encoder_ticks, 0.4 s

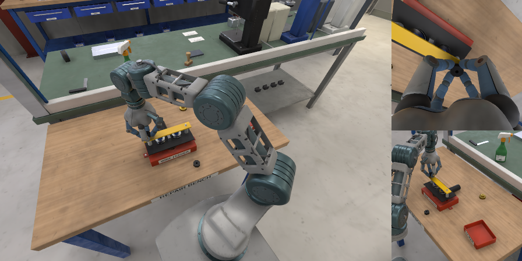R joints 78 -110 35 67 0 78 -40, 491 83 142, 0 0 -100, 31 95 0, 23, tips 0 -20 157, 20 0 157, 0 22 156, -21 0 157. Torso joints 560. Base. Camera 8 126 688, 56 -31 -76, -48 -88 0
2935,801,2441,2815,2044,2936,1594,23,0,-20,157,20,0,157,0,22,156,-21,0,157,560,0,0,2048

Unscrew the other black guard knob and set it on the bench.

2920,816,2433,2826,2036,2934,1018,8,0,11,137,-23,0,123,0,-19,125,21,0,124,560,0,0,2048
